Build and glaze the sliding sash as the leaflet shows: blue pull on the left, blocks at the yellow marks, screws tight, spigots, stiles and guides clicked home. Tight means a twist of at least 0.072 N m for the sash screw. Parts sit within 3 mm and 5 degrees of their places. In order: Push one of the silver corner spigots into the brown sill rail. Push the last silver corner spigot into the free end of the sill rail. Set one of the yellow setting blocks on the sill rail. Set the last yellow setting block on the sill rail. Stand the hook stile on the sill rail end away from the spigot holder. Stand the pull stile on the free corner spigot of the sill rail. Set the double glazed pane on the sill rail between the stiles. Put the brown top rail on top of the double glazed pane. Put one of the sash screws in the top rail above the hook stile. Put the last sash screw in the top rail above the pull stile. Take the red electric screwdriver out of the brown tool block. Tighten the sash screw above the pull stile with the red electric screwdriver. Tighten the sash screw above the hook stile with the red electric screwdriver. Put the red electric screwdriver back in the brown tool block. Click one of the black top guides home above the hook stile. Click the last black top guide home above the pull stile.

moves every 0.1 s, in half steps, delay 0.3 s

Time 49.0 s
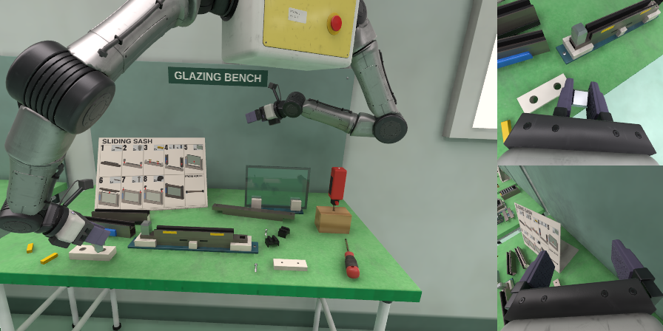C516 R508523517424534555559500581094e621521469 L411590399551565557575500434024e435499345

L596434524501524499500
L603446526501526499500
L608458529501526499500
L611472529501524499500
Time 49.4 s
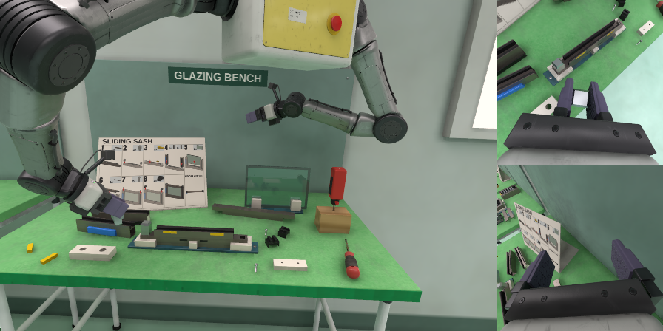C516 R508523517424534555559500581094e621521469 L425572402559565547563500422024e434485335

L613482530501524499500
L614492529501524499500
L613502530500526500500e515544519
L613514530499526499500e528562523
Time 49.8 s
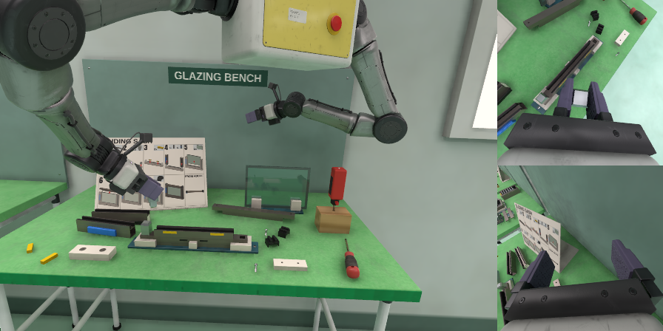C516 R508523517424534555559500581094e621521469 L447563408567565536548500412024e434480332

L613526530499524499500
L608538529500524500500
L603548526500526500500
L593564524500526500500
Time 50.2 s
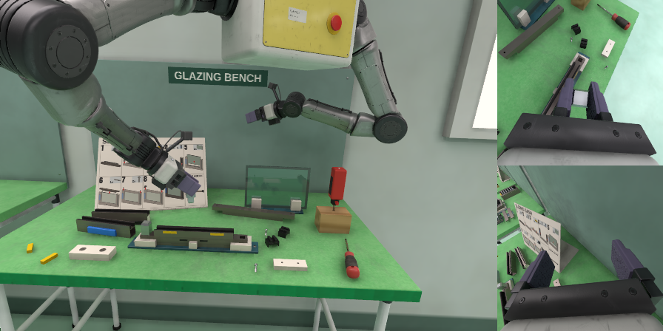C516 R508523517424534555559500581094e621521469 L470564414573564524531500405024e437488335

L583576523500524500500e554576556
L569584517500524500500e550568557
L551582512500522500500e537558556
L530566508500516500500
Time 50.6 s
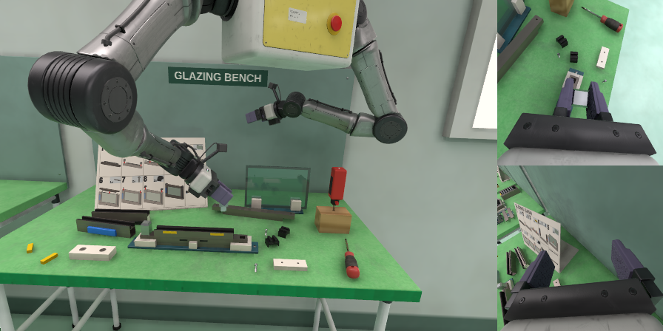C516 R508523517424534555559500581094e621521469 L494576420576564509512500401024e449508347

L514544503500508500500
L504524499
L501512499
hold
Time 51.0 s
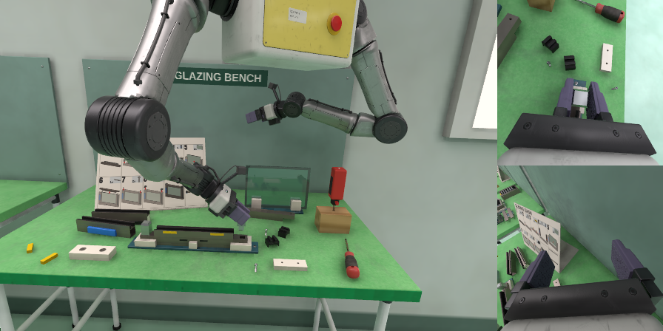C516 R508523518424534555559500581094e621521469 L503590423577564499499500400024e454516355

hold
hold
L497502500500502500500
L497504503
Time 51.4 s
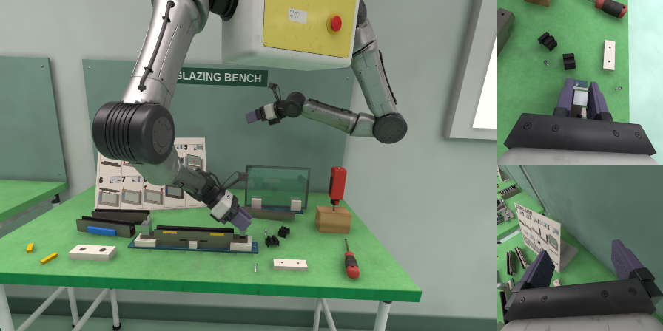C516 R508523517424534555559500581094e621521469 L504593423577564499498500400024e454517357

L497506503
L500508503
L500516500
L500522500
L500524500
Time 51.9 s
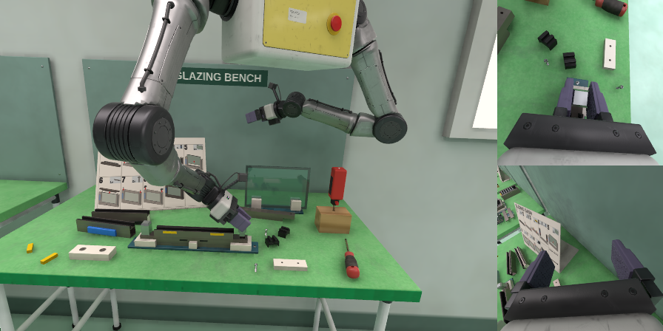C516 R508523517424534555559500581094e621521469 L503594423577564498497500400024e454518358

L500522500
L500518500
L500512500
L500510500
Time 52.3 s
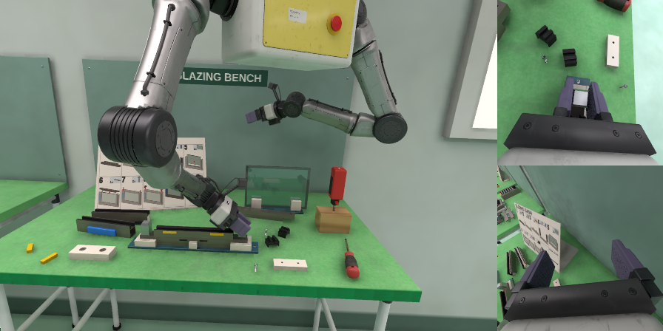C516 R508523517424534555559500581094e621521469 L504598423577564498497500400024e455519360

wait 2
L499500499
L497492500
L497490500
L499492501
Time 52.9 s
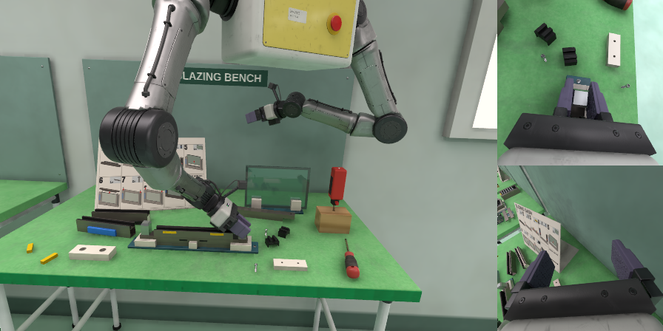C516 R508523517424534555559500581094e621521469 L504599423577564498497500400024e455520361

hold
hold
L500504500
L500508500500500503515e508502503
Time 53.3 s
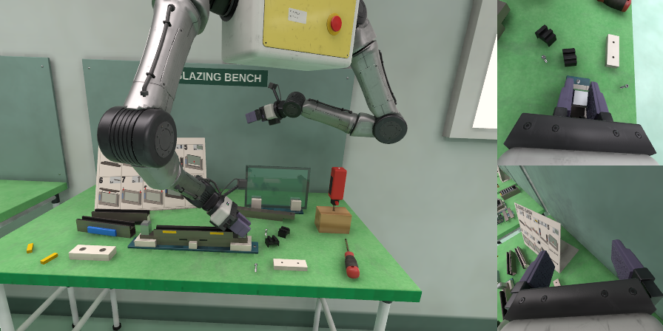C516 R508523517424534555559500581094e621521469 L504598423577563498497500400024e454519360

L500506500500500500507e508502503
hold
hold
hold
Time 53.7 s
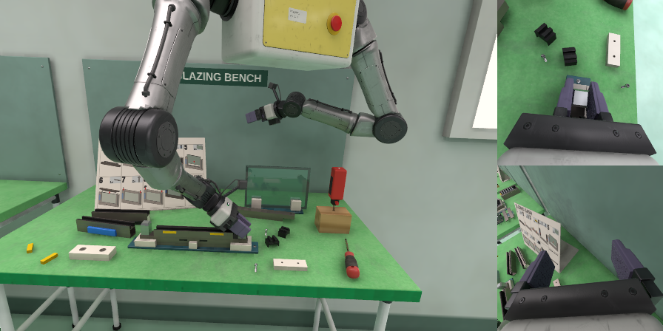C516 R508523517424534555559500581094e621521469 L504599423577564498497500400024e455520360

L496492501
L492482500
L486464500
L480448500
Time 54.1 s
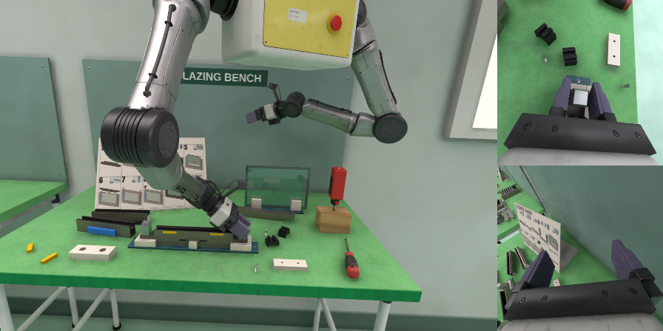C516 R508523517424534555559500581094e621521469 L504599423577564498497500400031e456520360

L475440500
L472444500500496500525e479474473
L465458498500486500500
L458472496500476500500
